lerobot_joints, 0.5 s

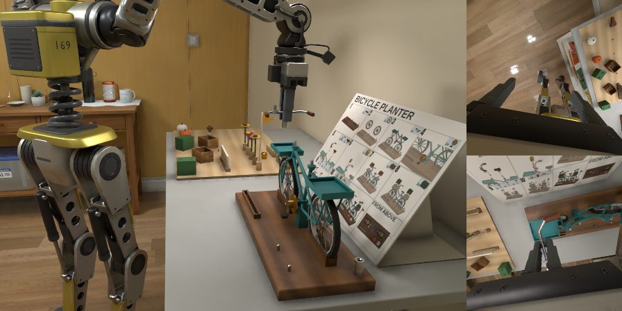R joints 55 134 -87 92 115 -69 4, 60 -655 238, -2 2 -100, -78 -62 0, 12. L joints 122 53 -97 117 116 -98 65, 354 197 382, 0 0 -100, 0 -100 0, 110. Torso joints 484. Base. Camera -736 -938 404, 84 44 -30, 47 -88 1
{"right_j1.pos": 55.0, "right_j2.pos": 134.1, "right_j3.pos": -87.3, "right_j4.pos": 91.6, "right_j5.pos": 115.1, "right_j6.pos": -68.9, "right_j7.pos": 4.4, "right_grip.pos": 10, "left_j1.pos": 122.1, "left_j2.pos": 52.6, "left_j3.pos": -96.5, "left_j4.pos": 116.9, "left_j5.pos": 116.0, "left_j6.pos": -98.2, "left_j7.pos": 65.1, "left_grip.pos": 100, "t1.pos": 484.2, "forward.pos": 0.0, "left.pos": 0.0, "turn_left.pos": 0.0}

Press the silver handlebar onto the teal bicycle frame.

{"right_j1.pos": 58.6, "right_j2.pos": 131.4, "right_j3.pos": -92.3, "right_j4.pos": 77.7, "right_j5.pos": 116.3, "right_j6.pos": -71.3, "right_j7.pos": -7.2, "right_grip.pos": 0, "left_j1.pos": 122.1, "left_j2.pos": 52.7, "left_j3.pos": -96.5, "left_j4.pos": 116.9, "left_j5.pos": 116.0, "left_j6.pos": -98.2, "left_j7.pos": 65.1, "left_grip.pos": 100, "t1.pos": 484.2, "forward.pos": 0.0, "left.pos": 0.0, "turn_left.pos": 0.0}
